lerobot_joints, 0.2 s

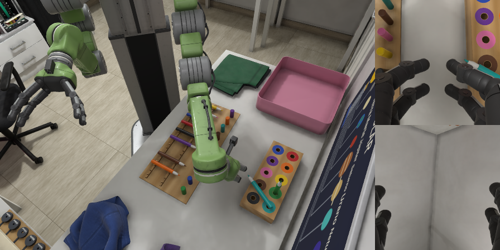R joints -9 -32 58 122 140 84 68, 535 -192 1184, 97 -11 -21, 9 99 -10, 126, tips 18 -74 147, 18 74 147, -18 74 147, -18 -74 147. L joints -2 51 8 36 89 160 -27, 589 256 883, -37 33 -87, 68 74 -1, 20, tips 19 18 147, 18 -18 146, -18 -18 146, -18 18 146. Torso joints 688. Base. Camera 961 119 1634, -60 2 -80, 14 99 -7
{"right_j1.pos": -8.7, "right_j2.pos": -31.7, "right_j3.pos": 58.3, "right_j4.pos": 121.7, "right_j5.pos": 140.3, "right_j6.pos": 84.4, "right_j7.pos": 67.8, "right_grip.pos": 100, "right_thumb_x.pos": 18.4, "right_thumb_y.pos": -73.9, "right_thumb_z.pos": 146.7, "right_index_x.pos": 18.4, "right_index_y.pos": 73.7, "right_index_z.pos": 146.7, "right_middle_x.pos": -18.4, "right_middle_y.pos": 73.7, "right_middle_z.pos": 146.7, "right_ring_x.pos": -18.4, "right_ring_y.pos": -73.7, "right_ring_z.pos": 146.7, "left_j1.pos": -2.4, "left_j2.pos": 51.0, "left_j3.pos": 8.1, "left_j4.pos": 35.8, "left_j5.pos": 88.6, "left_j6.pos": 159.9, "left_j7.pos": -26.6, "left_grip.pos": 16, "left_thumb_x.pos": 18.7, "left_thumb_y.pos": 18.1, "left_thumb_z.pos": 146.5, "left_index_x.pos": 18.4, "left_index_y.pos": -18.0, "left_index_z.pos": 146.4, "left_middle_x.pos": -18.4, "left_middle_y.pos": -18.0, "left_middle_z.pos": 146.3, "left_ring_x.pos": -18.4, "left_ring_y.pos": 18.1, "left_ring_z.pos": 146.4, "t1.pos": 688.4, "forward.pos": 0.0, "left.pos": 0.0, "turn_left.pos": 0.0}

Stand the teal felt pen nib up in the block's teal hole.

{"right_j1.pos": -8.7, "right_j2.pos": -31.8, "right_j3.pos": 58.3, "right_j4.pos": 121.7, "right_j5.pos": 140.2, "right_j6.pos": 84.5, "right_j7.pos": 67.8, "right_grip.pos": 100, "right_thumb_x.pos": 18.4, "right_thumb_y.pos": -73.8, "right_thumb_z.pos": 146.7, "right_index_x.pos": 18.4, "right_index_y.pos": 73.6, "right_index_z.pos": 146.7, "right_middle_x.pos": -18.4, "right_middle_y.pos": 73.6, "right_middle_z.pos": 146.7, "right_ring_x.pos": -18.4, "right_ring_y.pos": -73.6, "right_ring_z.pos": 146.7, "left_j1.pos": 2.4, "left_j2.pos": 56.3, "left_j3.pos": -0.7, "left_j4.pos": 41.0, "left_j5.pos": 98.9, "left_j6.pos": 156.7, "left_j7.pos": -13.9, "left_grip.pos": 16, "left_thumb_x.pos": 18.7, "left_thumb_y.pos": 18.1, "left_thumb_z.pos": 146.5, "left_index_x.pos": 18.4, "left_index_y.pos": -18.2, "left_index_z.pos": 146.5, "left_middle_x.pos": -18.4, "left_middle_y.pos": -18.3, "left_middle_z.pos": 146.3, "left_ring_x.pos": -18.4, "left_ring_y.pos": 18.4, "left_ring_z.pos": 146.5, "t1.pos": 688.4, "forward.pos": 0.0, "left.pos": 0.0, "turn_left.pos": 0.0}
